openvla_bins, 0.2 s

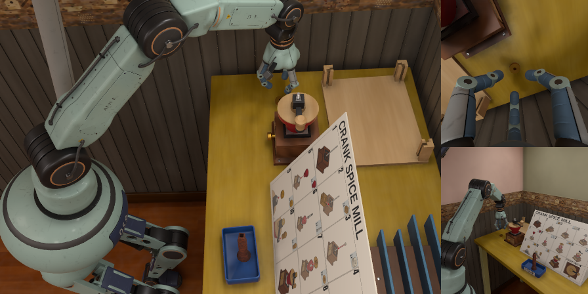R 166 -177 1390, 7 59 80, -55 -65 52, 44, tips 0 -30 146, 26 15 147, -26 15 147. Base. Camera 1925, -8 -58 -81

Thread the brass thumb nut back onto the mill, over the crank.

129 137 145 128 124 121 80 128 128 128 128 128 128 128 128 128 128 128 128
